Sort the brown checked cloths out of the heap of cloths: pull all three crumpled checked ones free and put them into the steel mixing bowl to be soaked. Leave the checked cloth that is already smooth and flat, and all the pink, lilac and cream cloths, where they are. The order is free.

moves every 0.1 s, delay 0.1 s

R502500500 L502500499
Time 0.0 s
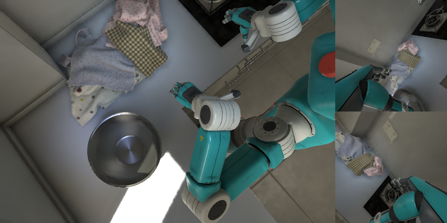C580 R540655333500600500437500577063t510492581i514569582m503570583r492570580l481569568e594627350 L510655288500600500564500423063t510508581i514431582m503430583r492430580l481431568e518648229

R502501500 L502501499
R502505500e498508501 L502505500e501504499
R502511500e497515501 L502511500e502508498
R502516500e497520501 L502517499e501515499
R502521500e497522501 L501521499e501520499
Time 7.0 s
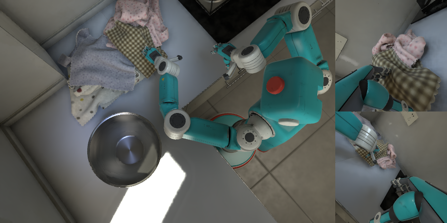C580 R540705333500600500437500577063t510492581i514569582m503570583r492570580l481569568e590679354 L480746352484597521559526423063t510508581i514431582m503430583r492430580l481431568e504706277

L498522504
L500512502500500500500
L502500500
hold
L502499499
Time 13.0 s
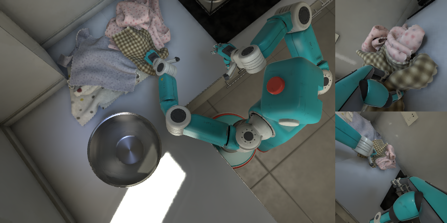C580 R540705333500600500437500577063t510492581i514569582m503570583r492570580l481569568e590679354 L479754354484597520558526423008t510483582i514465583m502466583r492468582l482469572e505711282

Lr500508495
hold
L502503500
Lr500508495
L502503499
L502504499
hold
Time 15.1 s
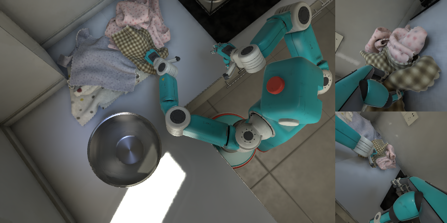C580 R539705333500600500437500577063t510492581i514569582m503570583r492570580l481569568e590679354 L478752354480595524559531426007t510483582i514465583m502466583r492468580l482469572e505711280

L500462501512495510500
L500462501512496510500
L500465502513498511500
L500466502513500512500t510456457
L500466501513500512500t510456458e499496498
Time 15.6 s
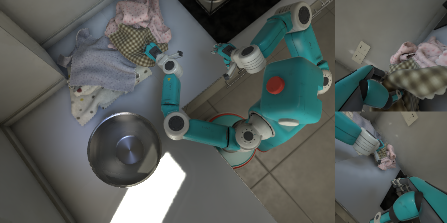C580 R540705333500600500437500577063t510492581i514569582m503570583r492570580l481569568e590679354 L477733356462583541556556439007t510482581i514465583m502466583r491467580l482469572e504709276

L501466500512500511500
L501465500512500511500
L502463500513500511500t509456459
L503461498513499511500
L504459496513499512500t509456460
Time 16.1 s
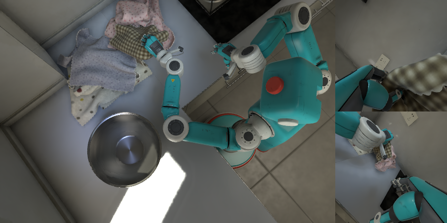C580 R540705333500600500437500577063t510492581i514569582m503570583r492570580l481569568e590679354 L476714357448562558542578454007t511482580i514464583m503466583r491467580l482469572e503708274

L505459495513500512500
L507459494512500511500e500493498
L508458491511500509500e500489498
L509459490509499508500
L508464490507499507500
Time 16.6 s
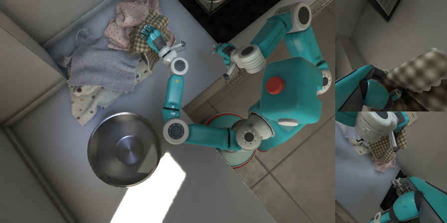C580 R540705333500600500437500577063t510492581i514569582m503570583r492570580l481569568e590679354 L478692354438537569525593472006t511481580i514464583m503466583r491467580l482469572e503704272

L508471492506500506500
L507478493505500504500
L505486495
L503494498502499501500
hold
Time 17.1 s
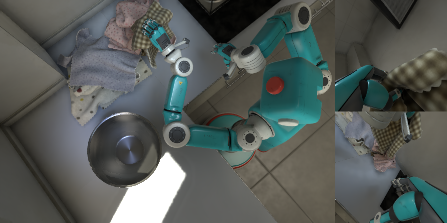C580 R540705333500600500437500577063t510492581i514569582m503570583r492570580l481569568e590679354 L481678350435526571517597481006t511480580i514463583m503466583r491467580l482469572e503701270

hold
hold
Lr502508496
hold
hold
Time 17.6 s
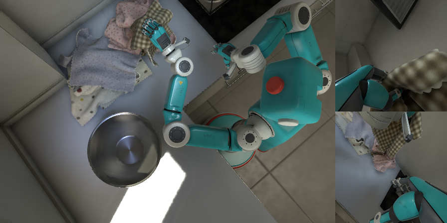C580 R540705333500600500437500577063t510492581i514569582m503570583r492570580l481569568e590679354 L481678350434524571517597482006t511480580i514463583m503466583r492467580l482469572e503701271

hold
hold
hold
hold
hold
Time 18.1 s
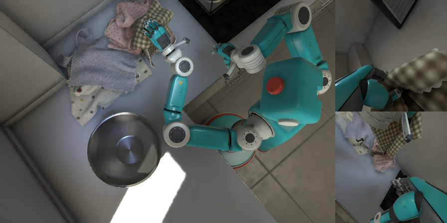C580 R540705333500600500437500577063t510492581i514569582m503570583r492570580l481569568e590679354 L481678350434525571517597482006t511480580i514463583m503466583r493467581l482469572e503701271

hold
hold
hold
hold
hold
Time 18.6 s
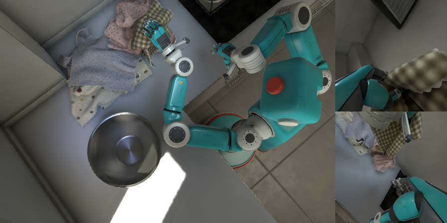C580 R540705333500600500437500577063t510492581i514569582m503570583r492570580l481569568e590679354 L481678350434525571517597482006t511480580i514463583m503466583r493467581l482469572e503701271

hold
hold
hold
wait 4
L500494491500498500500
L498489482499496499500
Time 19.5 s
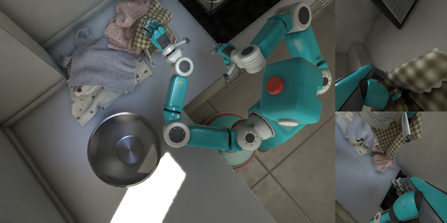C580 R540705333500600500437500577063t510492581i514569582m503570583r492570580l481569568e590679354 L481678350434525571517597482006t511480580i514463583m503466583r493467581l482469572e503701271

L496483473498493497500
L494479467497491496500
L492476461496490496500
L491476456496490496500
L491478453497489496500e506491474
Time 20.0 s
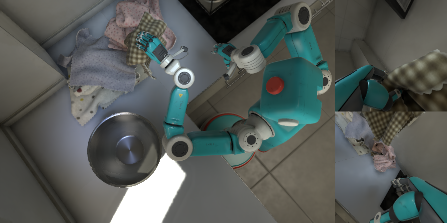C580 R540705333500600500437500577063t510492581i514569582m503570583r492570580l481569568e590679354 L477668333427533560525595480006t511481580i514463583m503466583r493467581l482469572e504697261

L491482452497488497500
L491487451498485497500
L490492451499483497500
L490495450500483497500
L489497449500483498500
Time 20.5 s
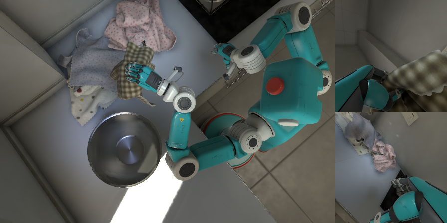C580 R540705333500600500437500577063t510492581i514569582m503570583r492570580l481569568e590679354 L471662307416540538536592484006t511481580i514463583m503466583r493467581l482469572e507696248

L489497448500483498500
L489497448500483498500
L489497449500484498500
L489498449500484498500
L490502451499482497500
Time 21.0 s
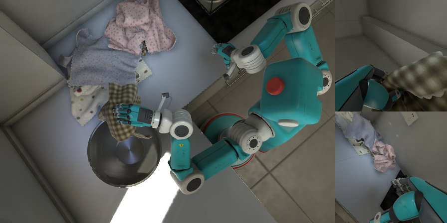C580 R540705333500600500437500577063t510492581i514569582m503570583r492570580l481569568e590679354 L464661279411543512543590495006t510481580i514464583m503466583r493467581l482469572e512700238

L490509455499482497500
L492521465500488492500
L495533475501494487500
L498542487501498484500
L499549495502499483500e510512489
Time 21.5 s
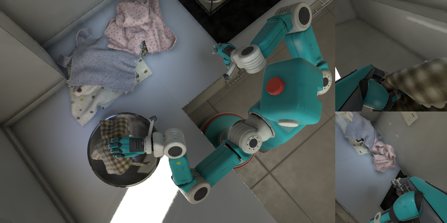C580 R540705333500600500437500577063t510492581i514569582m503570583r492570580l481569568e590679354 L459672259418557493556582505007t509482580i514465583m503466583r493467581l482469572e517705231

Re499503500 L500552499502500483500e509512491
L500552500501500483500e510510492
L500552500501500483500m502516489e509507493
L500553500502500483500e508506494
L500552500502500484500t511455459r500507496e506505496
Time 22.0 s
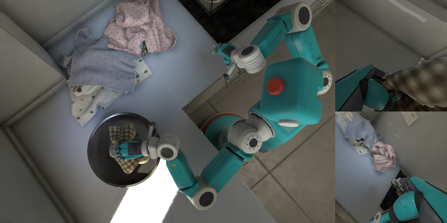C580 R540705333500600500437500577063t510492581i514569582m503570583r492570580l481569568e590679354 L459701259439579495579561507007t509483581i514466582m503467583r493468580l482469572e522711225

L500549500501499484500e503503498
L500543500501500486500i498526480
L500536500501500488500r502507496
L501528499501500491500
L501520500500500494500m502514490
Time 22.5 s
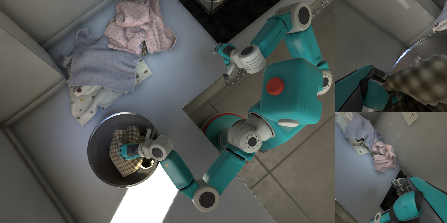C580 R540705333500600500437500577063t510492581i514569582m503570583r492570580l481569568e590679354 L459725259462592497592538508006t509485581i514468582m502469582r491470579l482469572e525713223

L501510500500500497500r503507497
Li498524480
Lt510453458
Lr503507497
hold
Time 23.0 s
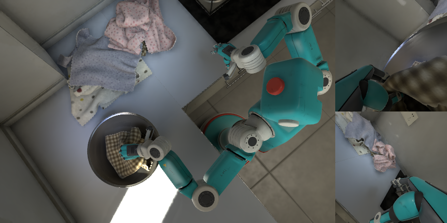C580 R540705333500600500437500577063t510492581i514569582m503570583r492570580l481569568e590679354 L459729259465594497593535508006t510485581i514469581m503469582r491471580l482470572e525712223

Li498524481
Lr503507496
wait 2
Lt509454464i498519487r503506497l501501500
Lt506460477i499509495m501506496r503507496
Lt501480496i501486503m500489502r505510485l505505496
Lt500511502i501470502m500473503r505509474l508509485
Lt499523500i501469499m501468501r503503466l505506474
Li501479498m502473499r501500471l500500473
Lt497516498i501488498r498495484l498495482
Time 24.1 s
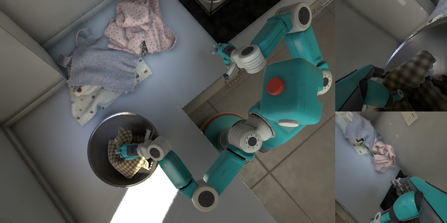C580 R540705333500600500437500577063t510492581i514569582m503570583r492570580l481569568e590679354 L459729259465594497593535508038t513492583i515443585m502447585r495479560l489479557e525712223

Lt499508498m502492498l498497494
Lt500503499r499499499l499498498
L501497500t500494501i500505501m500505500r500499500
L502489500500501502500t500485501i500512500m500512500
L503479501500502506500t500485501i500512500m500512500
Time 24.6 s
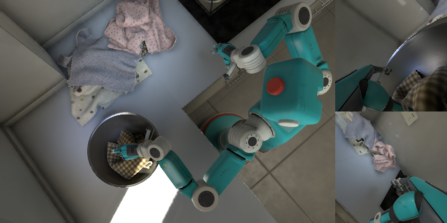C580 R540705333500600500437500577063t510492581i514569582m503570583r492570580l481569568e590679354 L458729259465594497593535508063t510507581i516432583m504431583r493474544l486474540e525712223

L503469502500504509500t500488500i500510499m500512500
L504462506500505511500t500497500i500504500m500506500
L506464517500508511500t501484497i499509499m500510498r500500499l500500499
L508472527500511509500t500495500i500505500m500504500l499500500
L510484535500514504500t501482496i499509499m500508498l500500499
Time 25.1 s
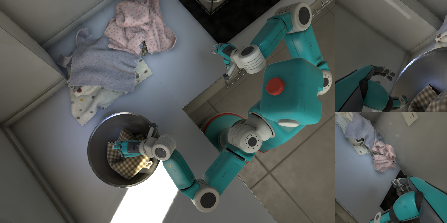C580 R540705333500600500437500577063t510492581i514569582m503570583r492570580l481569568e590679354 L459713262451587500587549500033t510490582i516447583m504448582r494473544l486474539e524711224

L510494540499517500500t504469484i499518495m499517494r500500498l500500498
L511501546499518499500t500504501i500500501m500500501r500500501l501500500
L512504550500518499500l500500501
L513504552500517499500r500500501l500500501
L513504553499517498500i500496500
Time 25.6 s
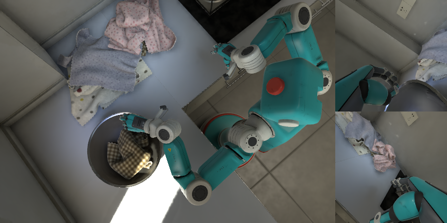C580 R540705333500600500437500577063t510492581i514569582m503570583r492570580l481569568e590679354 L464710285451586514582551474012t511477580i515455583m504455582r494473543l486474539e518707230

L513504553499518498500
L513505552500518499500
L513506551500518499500
Re499501500 L512508549500518499500e487490531
L510513546499516498500
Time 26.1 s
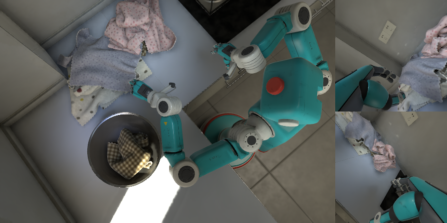C580 R540705333500600500437500577063t510492581i514569582m503570583r492570580l481569568e590679354 L470713314461588528571548449026t510487582i515451583m504451583r494473543l486474539e508703243

L509518542498513498500
L507529539497510497500
L506537536496508496500
L505541532496507496500
L504541528496506496500
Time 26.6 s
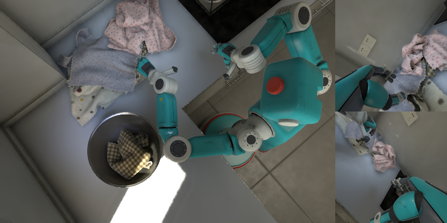C580 R540705333500600500437500577063t510492581i514569582m503570583r492570580l481569568e590679354 L474727336472591531560542432026t510487582i515451583m504451583r494473543l486474539e504702260

L503538524496505497500
L503532520497504497500
L503524515498503498500e502506524
L503516510498503499500e502504519
L502508505e502503510
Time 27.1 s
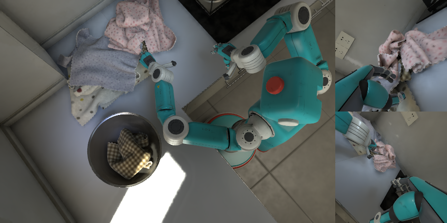C580 R540705333500600500437500577063t510492581i514569582m503570583r492570580l481569568e590679354 L475745348481594527556534424026t510487582i515451583m504451583r494473543l486474539e503707274

hold
hold
hold
hold
L501506504
L499512509500501500500
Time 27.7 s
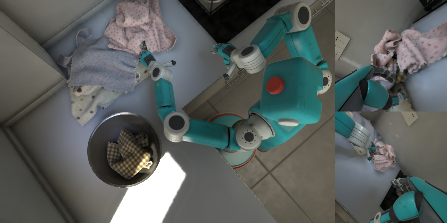C580 R540705333500600500437500577063t510492581i514569582m503570583r492570580l481569568e590679354 L475748350481595527555533423026t510487582i515451583m504451583r494473543l486474539e504708276

L495512514
L491508517
L491503517
L493500514500500500500
L496501509
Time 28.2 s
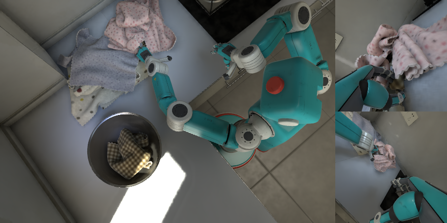C580 R540705333500600500437500577063t510492581i514569582m503570583r492570580l481569568e590679354 L470753357482595527554532422026t510487582i515451583m504451583r494473543l486474539e507711286

L499503505
L501506502
L502506500
L504504499
L504501498m500499500
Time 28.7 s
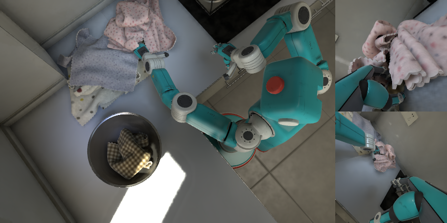C580 R540705333500600500437500577063t510492581i514569582m503570583r492570580l481569568e590679354 L468755361482595527554533422026t510487582i515451583m504452583r494473543l486474539e510713293

hold
Lt500502500
hold
Lt500501500i500501500m500501499
L503501498t500496500i500504500m500505500
L503502498
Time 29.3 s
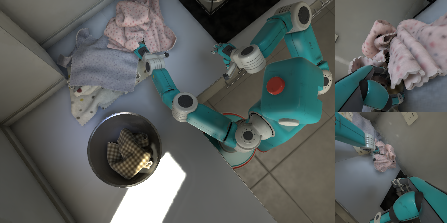C580 R540705333500600500437500577063t510492581i514569582m503570583r492570580l481569568e590679354 L468755361482595527554532422025t510486582i515452583m504452582r494473543l486474539e510713293

L503503498i500504500m500504500
Lt500497500i500504500m500505500
L503502499t500497501i500504500m500505500
L503502499i500504500m500505500
L503503498t500498500i500505500m500506499
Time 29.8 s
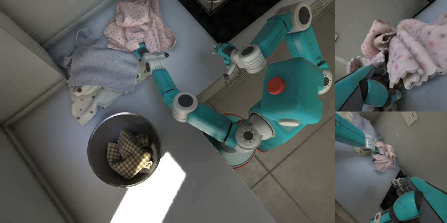C580 R540705333500600500437500577063t510492581i514569582m503570583r492570580l481569568e590679354 L468756361482595527554533422012t510479582i515458583m504458583r494473543l486474539e510714294

Lt500496500i500505500m500506499
L503503498t500496500i500505500m500506499
Li500506500m500506500
Lt500496500i500507499m500502499
Lt500495500i500508498
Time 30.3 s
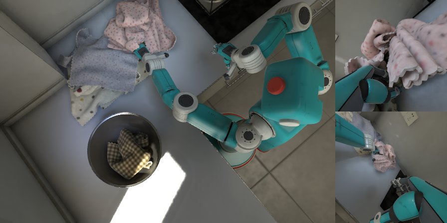C580 R540705333500600500437500577063t510492581i514569582m503570583r492570580l481569568e590679354 L468756361481594527554533423005t510476582i516462584m505460584r494473543l486474539e511714294

L503499499500499501500t500494500i499508498
L503493499502498502500t500493499
L503484499504496503500t502484494i496509497m499508497
L502476499505494504500t506465477i492518491m498518490r500500498l500500499e495488495
L503473500505493505500t510457455i489526482m497525481l500500498
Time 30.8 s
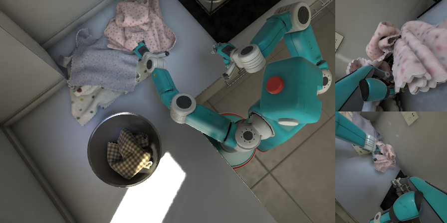C580 R540705333500600500437500577063t510492581i514569582m503570583r492570580l481569568e590679354 L467752362477593529556537426001t509475583i517466583m505462583r494473543l486474539e509712292

L503475500505493505500t512457450i489527479m497524480
L502479500505494504500t512457450r500500498
L502483500504496503500l501500498
L502489500
L502495499501499501500r500500498
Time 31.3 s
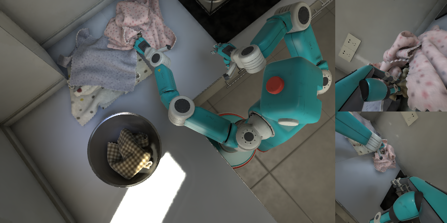C580 R540705333500600500437500577063t510492581i514569582m503570583r492570580l481569568e590679354 L467741362468588534560547435000t509474583i517466583m504464582r494473540l486474536e508708289

L503499499500499500500l500500498
Lt512456450
Lr499500498
L502499498l500499500
Lr500499499l500499500
Lt512456451
Li489527479
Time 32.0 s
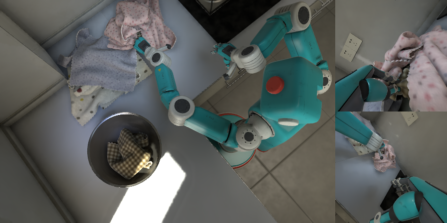C580 R540705333500600500437500577063t510492581i514569582m503570583r492570580l481569568e590679354 L467740362468588534561547436000t509475583i517466583m504464582r494473537l486473534e508708289

L502495499502500502500
L503488499504500504500r499499499
L503480499507500506500
L502473499509500508500
L502469499510500510500l500499500
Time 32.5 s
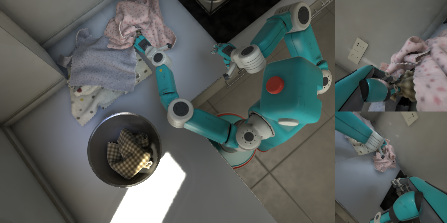C580 R540705333500600500437500577063t510492581i514569582m503570583r492570580l481569568e590679354 L467734363462583540558555440000t509475582i517466583m504464582r493472537l486473534e507707287

L502467499511500511500
L503466499512500511500
L503466499512500511500e499498498
L503464499512500512500e500496498
L503460498512500512500
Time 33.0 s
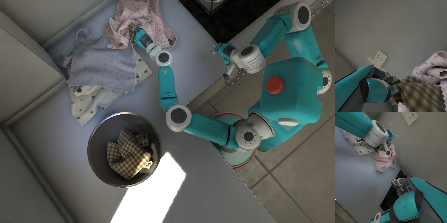C580 R540705333500600500437500577063t510492581i514569582m503570583r492570580l481569568e590679354 L467717363448565555545576453000t509475582i517466583m504464582r493472537l486472534e505707283

L503459497512500511500t512456452
L504460496512500511500
L506460494512499511500
L507458492511499510500
L508459491509500509500e500490497
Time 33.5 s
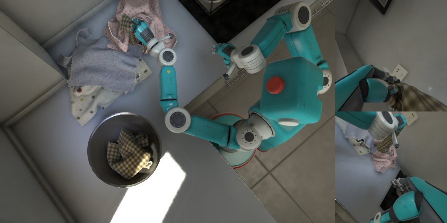C580 R540705333500600500437500577063t510492581i514569582m503570583r492570580l481569568e590679354 L468695361436540566528592471000t509474582i517466583m504464582r493472537l486472534e505705281

L508462491507500508500
L507469492506500506500
L506477494505500504500
L505486496
L503494498501500501500
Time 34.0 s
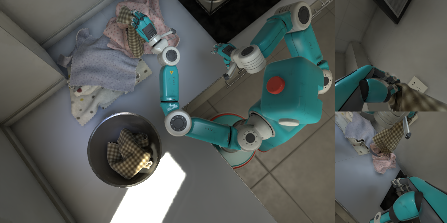C580 R540705333500600500437500577063t510492581i514569582m503570583r492570580l481569568e590679354 L470678358433525570517597482000t509474582i517466583m504464582r493472537l486472534e505700279

hold
hold
hold
hold
hold
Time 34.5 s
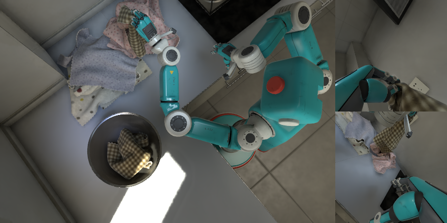C580 R540705333500600500437500577063t510492581i514569582m503570583r492570580l481569568e590679354 L471678358433524570517597483000t509474582i517466583m504464582r493472537l486472534e505700278

L503499499
hold
hold
hold
hold
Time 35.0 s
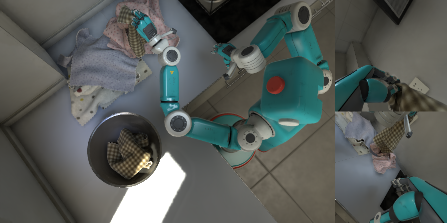C580 R540705333500600500437500577063t510492581i514569582m503570583r492570580l481569568e590679354 L471678358433524570517597483000t509474582i517466583m504464582r493472537l486472534e505700278

L501493491499498500500
L501486483499496499500
L500479475498495498500
L499474469497494497500
L498469463497492496500
